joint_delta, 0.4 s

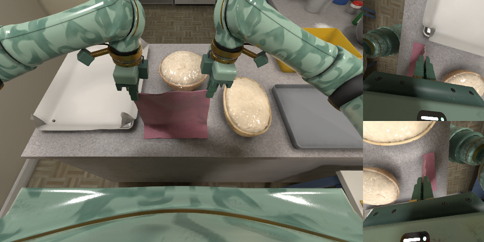R joints 71 27 -64 108 129 -133 31, 408 -84 193, -6 11 -99, -100 -4 6, 3. L joints 81 32 -77 111 136 -136 40, 397 138 192, -6 11 -99, 100 4 -6, 3. Torso joints 427. Base. Head 0 60. Camera 105 0 547, 50 0 -87, 0 -100 0

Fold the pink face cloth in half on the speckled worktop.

R449463531404423499411499 L433467539402432478429498
